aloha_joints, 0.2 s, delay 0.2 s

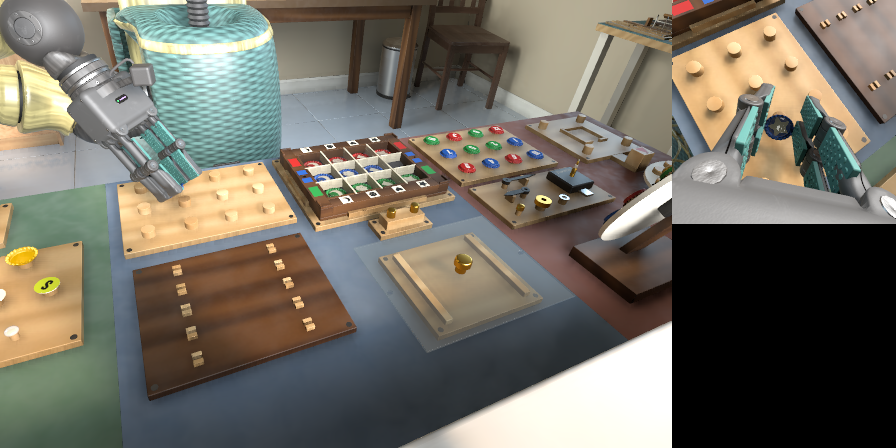R joints 146 66 67 141 -69 -57 34, 488 -130 46, 40 48 -78, 69 -72 -9, 32. Torso joints 205. Camera 1049 -156 381, -70 37 -61, 41 91 7
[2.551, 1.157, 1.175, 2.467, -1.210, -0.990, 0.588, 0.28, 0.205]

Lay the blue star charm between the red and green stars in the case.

[2.522, 0.981, 1.254, 2.389, -1.142, -1.032, 0.658, 0.24, 0.205]
